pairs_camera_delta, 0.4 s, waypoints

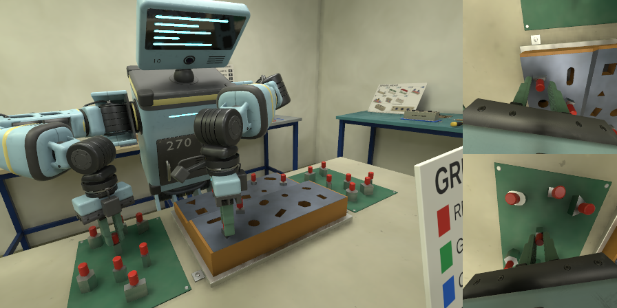R -279 199 552, 8 95 29, 66 -27 70, 15. L -8 148 493, 7 95 30, -18 -28 94, 34. Base. Camera 378, -7 -95 -29

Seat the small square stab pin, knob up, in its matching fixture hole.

R: position x=+1 y=-36 z=-9 rotation rx=+0.1 ry=+1.0 rz=+0.3 grip=-4 | L: position x=+5 y=-28 z=-2 rotation rx=+0.3 ry=+3.4 rz=+1.0 | base forward=+0 left=+0 turn_left=+0.0
